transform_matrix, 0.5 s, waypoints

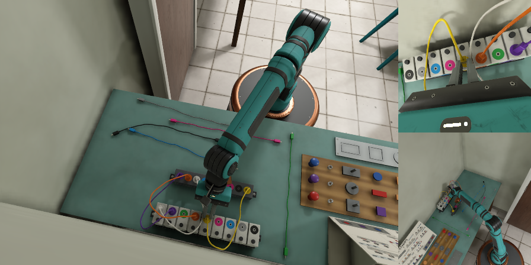R 940 70 131, 56 23 -79, 38 -92 0, 12. Camera 1043 87 1002, -35 -23 -91, -59 81 2
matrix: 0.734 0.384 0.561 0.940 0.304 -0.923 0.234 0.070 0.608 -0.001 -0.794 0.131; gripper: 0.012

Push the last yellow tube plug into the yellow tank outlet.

matrix: 0.732 0.384 0.563 0.939 0.304 -0.923 0.235 0.070 0.610 -0.002 -0.792 0.114; gripper: 0.000
